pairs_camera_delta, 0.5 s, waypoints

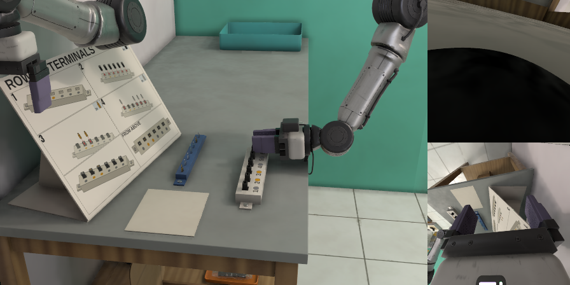R -315 -65 758, 2 91 42, -98 -5 16, 94. L 102 -3 1114, -98 3 20, -17 42 -89, 22. Camera 519, -2 -91 -42

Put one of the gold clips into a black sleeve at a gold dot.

R: position x=+0 y=+0 z=+0 | L: position x=-4 y=-14 z=-5 rotation rx=-1.5 ry=+2.0 rz=-0.5 grip=-10
